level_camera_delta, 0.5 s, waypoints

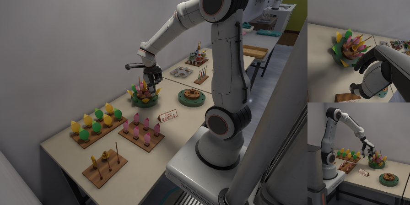R -12 542 893, 19 97 -14, -6 16 99, 44, tips 21 29 177, 34 94 178, 9 95 178, -14 57 94, -30 55 85. Base. Camera 698, 0 57 82, 100 1 0

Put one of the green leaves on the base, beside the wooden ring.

R355502425492456489478t500514500i500492500m500491500r499500500l500500500 B500500500
